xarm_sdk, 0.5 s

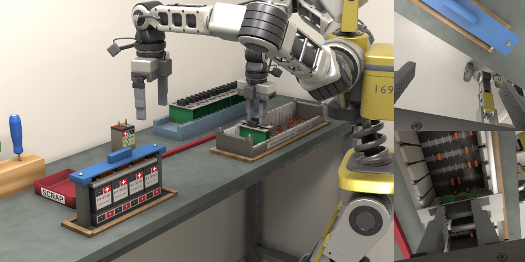R 318 -151 87, 0 -4 -100, -95 32 -1, 31. L 419 382 264, 0 0 -100, 0 -100 0, 110. Base. Camera -183 1695 687, 33 -89 -32, -94 -35 -1
right.set_servo_cartesian([317.5, -150.7, 86.6, -179.2, -2.2, -108.7])
right.set_gripper_position(238)
left.set_servo_cartesian([418.6, 381.6, 264.2, 180.0, 0.0, 0.1])
left.set_gripper_position(850)
base.move(0.0, 0.0, 0.0)

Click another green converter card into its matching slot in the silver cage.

right.set_servo_cartesian([317.1, -150.6, 65.5, -179.2, -2.1, -108.7])
right.set_gripper_position(0)
left.set_servo_cartesian([418.7, 381.3, 264.9, 180.0, 0.0, 0.0])
